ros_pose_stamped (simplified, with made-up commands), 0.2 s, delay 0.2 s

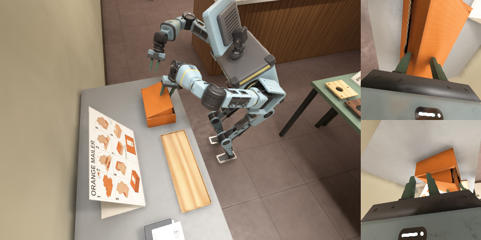R 595 -223 154, 40 43 -81, -88 43 -21, 28. L 558 -8 125, 39 0 -92, 92 -2 39, 50. Base. Camera 706 850 1000, -17 -58 -80, -96 27 1
right_pose: {position: {x: 0.5948, y: -0.2232, z: 0.1543}, orientation: {x: -0.530, y: 0.789, z: 0.069, w: 0.303}}
right_gripper: {position: 0.0282}
left_pose: {position: {x: 0.5579, y: -0.0082, z: 0.1255}, orientation: {x: 0.699, y: 0.686, z: 0.144, w: 0.141}}
left_gripper: {position: 0.0500}
base: {forward: 0.0000, left: 0.0000, turn_left: 0.000}

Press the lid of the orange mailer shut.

right_pose: {position: {x: 0.6041, y: -0.2276, z: 0.1534}, orientation: {x: -0.625, y: 0.753, z: 0.082, w: 0.189}}
left_pose: {position: {x: 0.5493, y: -0.0082, z: 0.1160}, orientation: {x: 0.702, y: 0.686, z: 0.138, w: 0.130}}
left_gripper: {position: 0.0760}
